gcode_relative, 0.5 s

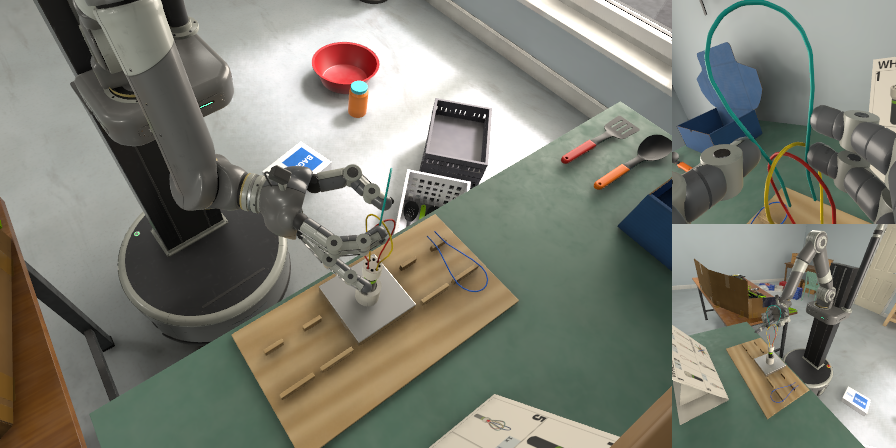R 673 122 286, 79 61 -2, 58 -75 -31, 34, tips 0 -30 175, 30 27 178, 0 28 178, -30 98 175. Base. Camera 930 -173 841, -43 36 -83, 62 78 2

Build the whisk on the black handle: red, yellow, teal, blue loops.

G91 G1 X-0.4 Y0.1 Z-57.3 A0.0 B0.0 C0.0 S19.6
